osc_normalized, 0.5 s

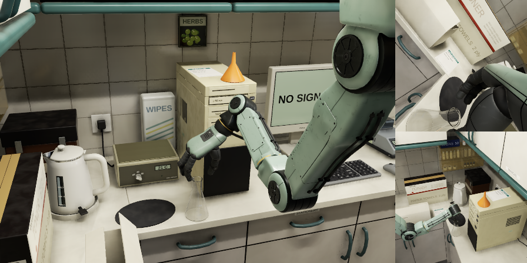R 555 -301 174, 20 -16 -97, 65 76 0, 60, tips 19 17 149, 31 95 150, 8 96 150, -14 48 80. Camera 60 656 758, 43 -82 -38, -88 -47 1

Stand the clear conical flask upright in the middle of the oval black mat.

[0.044, -0.021, -0.192, 0.000, 0.000, 0.000, 0.01, 0.001, 0.014, -0.002, 0.000, 0.000, 0.000, 0.000, 0.000, 0.000, 0.000, 0.000, 0.000]
